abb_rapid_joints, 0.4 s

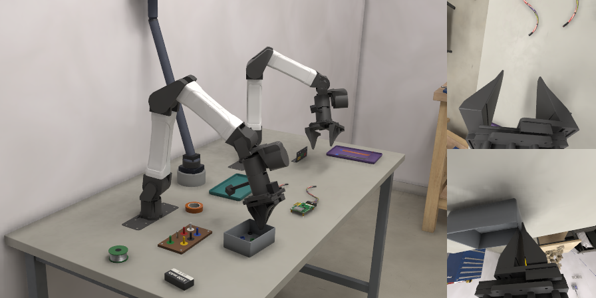R joints 12 7 118 31 98 18, 400 -237 35, 42 -6 -91, 13 99 0, 2. L joints -28 -1 115 59 61 63, 351 320 120, 32 -38 -86, -94 -5 -33, 67. Camera 1037 -1504 720, -49 81 -31, 85 52 2
T_ROB_R: MoveAbsJ [12.2,6.8,118.1,31.5,98.2,17.8], vmax, fine, tool0;
T_ROB_R: g_MoveTo 2.3;
T_ROB_L: MoveAbsJ [-27.8,-1.5,115.5,58.8,60.7,62.8], vmax, fine, tool0;
T_ROB_L: g_MoveTo 66.9;

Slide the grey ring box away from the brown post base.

T_ROB_R: MoveAbsJ [26.1,4.3,120.6,34.2,103.3,31.1], vmax, fine, tool0;
T_ROB_R: g_MoveTo 0.0;
T_ROB_L: MoveAbsJ [-21.5,2.3,109.1,60.3,64.0,55.9], vmax, fine, tool0;
T_ROB_L: g_MoveTo 59.0;
